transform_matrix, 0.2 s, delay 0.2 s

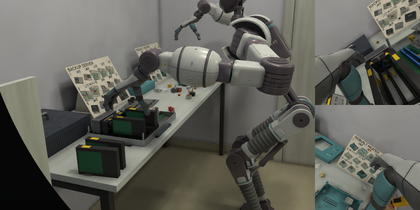R 591 -457 1094, 0 0 -100, 100 0 0, 119, tips 21 -28 143, 30 144 145, 6 145 145. L 477 709 919, 4 2 -100, -100 -3 -4, 119, tips 21 29 143, 30 -145 144, 6 -145 145. Base. Camera -145 1830 1325, 38 -88 -29, -92 -39 -4
right matrix: 0.002 1.000 -0.004 0.591 1.000 -0.002 0.000 -0.457 0.000 -0.004 -1.000 1.094; gripper: 0.119; thumb: 0.021 -0.028 0.143; index: 0.030 0.144 0.145; middle: 0.006 0.145 0.145
left matrix: 0.029 -0.999 0.043 0.477 -0.999 -0.028 0.019 0.709 -0.018 -0.044 -0.999 0.919; gripper: 0.119; thumb: 0.021 0.029 0.143; index: 0.030 -0.145 0.144; middle: 0.006 -0.145 0.145
base: 0.000 0.000 0.000

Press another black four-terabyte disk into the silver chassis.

right thumb: 0.022 -0.028 0.143; middle: 0.006 0.144 0.146
left matrix: 0.055 -0.998 0.031 0.470 -0.998 -0.054 0.010 0.780 -0.008 -0.032 -0.999 0.919; thumb: 0.022 0.033 0.141; index: 0.030 -0.149 0.141; middle: 0.006 -0.149 0.142
